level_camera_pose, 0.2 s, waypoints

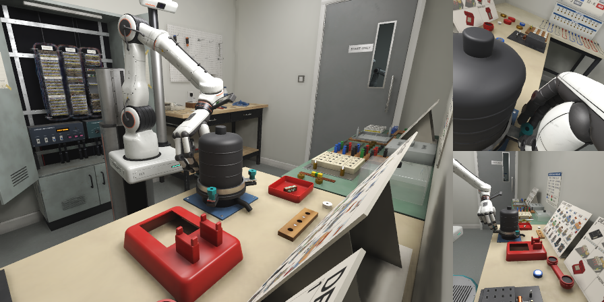R -91 273 742, 18 97 -19, -72 0 -69, 16, tips 16 49 176, 34 84 178, 10 88 179, -14 57 84, -30 57 76. Base. Camera 361, 0 29 96, 100 -1 0
R477568435518597481428500431016t500500500i500500500m500500500r500500500l500500500 B500500500

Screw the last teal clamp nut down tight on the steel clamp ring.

R477568435511597477410500456001t505510498i499496499m499494498r500500501l501499500
